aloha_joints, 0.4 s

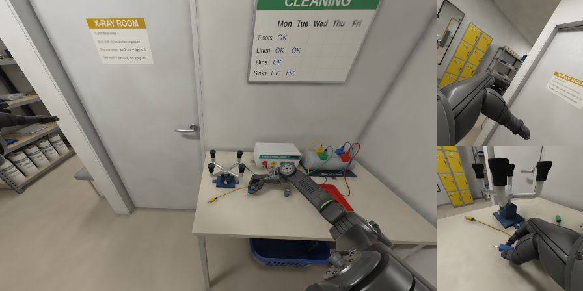R joints 9 53 -3 71 104 -66 -22, 482 -409 26, -10 64 -76, 99 15 0, 2, tips 13 29 104, 13 49 105, 6 37 53, -9 36 47, -18 35 43. L joints 121 55 -101 125 23 -75 161, 579 175 493, 86 -48 -18, -51 -83 -23, 81, tips 13 10 103, 18 -89 104, 3 -89 105, -11 -90 102, -24 -88 86. Torso joints 774. Base. Head -28 33. Camera 133 -42 604, 74 -39 -55, -47 -88 0
[2.110, 0.956, -1.762, 2.181, 0.410, -1.317, 2.811, 1.00, 0.013, 0.010, 0.103, 0.018, -0.089, 0.104, 0.003, -0.089, 0.105, -0.011, -0.090, 0.102, -0.024, -0.088, 0.086, 0.149, 0.930, -0.045, 1.247, 1.814, -1.145, -0.383, 0.02, 0.013, 0.029, 0.104, 0.013, 0.049, 0.105, 0.006, 0.037, 0.053, -0.009, 0.036, 0.047, -0.018, 0.035, 0.043, 0.774, 0.000, 0.000, 0.000, -0.488, 0.575]

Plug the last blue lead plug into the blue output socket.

[2.109, 0.957, -1.762, 2.181, 0.410, -1.316, 2.811, 1.00, 0.013, 0.010, 0.103, 0.018, -0.089, 0.104, 0.003, -0.089, 0.105, -0.011, -0.090, 0.102, -0.024, -0.088, 0.086, -0.250, 1.100, 0.366, 1.374, 1.832, -0.981, -0.002, 0.01, 0.015, 0.041, 0.100, 0.015, 0.036, 0.101, 0.006, 0.037, 0.053, -0.009, 0.036, 0.046, -0.018, 0.035, 0.043, 0.774, 0.000, 0.000, 0.000, -0.485, 0.578]
